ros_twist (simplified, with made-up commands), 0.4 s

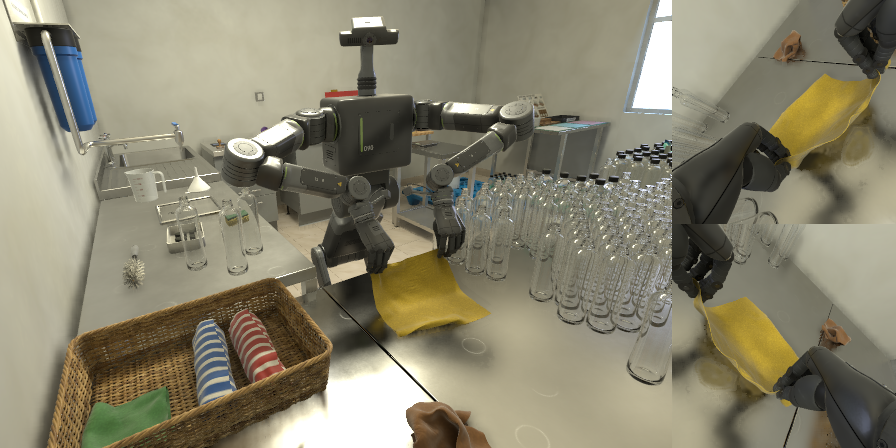R 360 -176 111, -10 -2 -99, 98 18 -11, 0, tips 13 46 125, 22 49 125, 1 51 127, -13 47 122, -28 49 110. L 374 29 111, -10 3 -99, -95 30 10, 0, tips 15 -49 121, 22 -55 126, 4 -54 124, -12 -49 122, -27 -51 109. Base. Camera 1111 -640 604, -84 38 -38, 43 90 -4

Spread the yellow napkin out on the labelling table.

right_twist: {linear: {x: -0.036, y: 0.001, z: 0.028}, angular: {x: 0.00, y: 0.00, z: 0.00}}
right_gripper: {position: 0.000}
right_thumb: {thumb_x: 0.000, thumb_y: 0.000, thumb_z: 0.000}
right_index: {index_x: 0.000, index_y: 0.000, index_z: 0.000}
right_middle: {middle_x: 0.000, middle_y: 0.000, middle_z: 0.000}
right_ring: {ring_x: 0.000, ring_y: 0.000, ring_z: 0.000}
right_little: {little_x: 0.000, little_y: 0.000, little_z: 0.000}
left_twist: {linear: {x: -0.033, y: 0.001, z: 0.027}, angular: {x: 0.00, y: 0.00, z: 0.00}}
left_gripper: {position: 0.000}
left_thumb: {thumb_x: 0.000, thumb_y: 0.000, thumb_z: 0.000}
left_index: {index_x: 0.000, index_y: 0.000, index_z: 0.000}
left_middle: {middle_x: 0.000, middle_y: 0.000, middle_z: 0.000}
left_ring: {ring_x: 0.000, ring_y: 0.000, ring_z: 0.000}
left_little: {little_x: 0.000, little_y: 0.000, little_z: 0.000}
cmd_vel: {linear: {x: 0.000, y: 0.000}, angular: {z: 0.000}}
